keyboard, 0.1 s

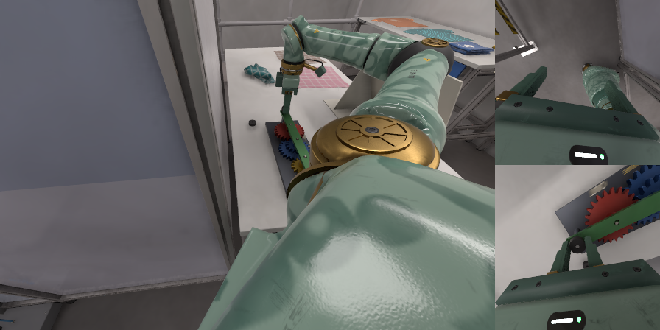R 138 343 585, 2 100 0, -16 0 -99, 28. L -452 282 -279, 0 100 1, 47 0 88, 110. Base. Head -62 48. Camera 1281, 0 74 67, 100 0 0

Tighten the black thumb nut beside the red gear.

R> x13
